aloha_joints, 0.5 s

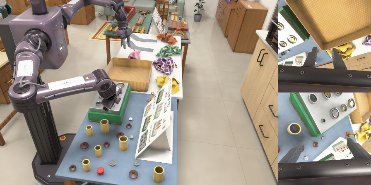R joints 42 75 -47 110 -66 18 152, 435 -227 221, 8 61 -79, 47 68 57, 110. L joints 123 70 -118 110 -74 12 90, 483 306 307, 20 -17 -96, 66 76 0, 36. Torso joints 798. Base. Camera 537 -1143 937, 2 81 -58, 100 -1 3
[2.152, 1.222, -2.055, 1.925, -1.296, 0.206, 1.567, 0.33, 0.732, 1.307, -0.822, 1.926, -1.158, 0.309, 2.645, 1.00, 0.798, 0.000, 0.000, 0.000]

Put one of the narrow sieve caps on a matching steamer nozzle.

[2.154, 1.225, -2.054, 1.927, -1.297, 0.206, 1.567, 0.33, 1.118, 0.985, -1.257, 1.792, -1.241, 0.183, 2.592, 1.00, 0.798, 0.000, 0.000, 0.000]
